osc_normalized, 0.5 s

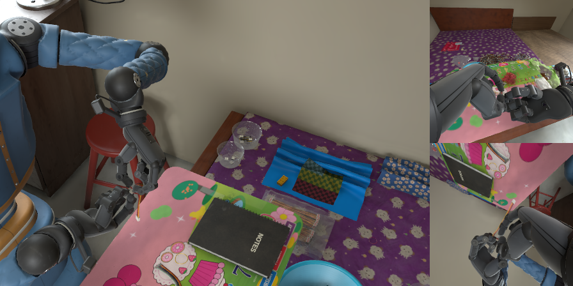R 558 37 466, 22 89 39, -6 41 -91, 0, tips 17 38 108, 25 54 109, 6 45 63, -14 43 56. L 563 40 467, -10 -59 -80, -99 -4 15, 0, tips 17 -35 107, 25 -57 109, 6 -44 67, -13 -41 60. Camera 963 -453 1254, -28 64 -72, 90 43 4

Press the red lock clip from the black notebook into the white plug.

[0.000, 0.000, 0.000, 0.000, 0.000, 0.000, 1.00, 0.000, 0.000, 0.000, 0.000, 0.000, 0.000, 0.000, 0.000, 0.000, 0.000, 0.000, 0.000, 0.001, 0.006, 0.004, 0.000, 0.000, 0.000, 1.00, 0.000, 0.000, 0.000, 0.000, 0.000, 0.000, 0.000, 0.000, 0.000, 0.000, 0.000, 0.000]
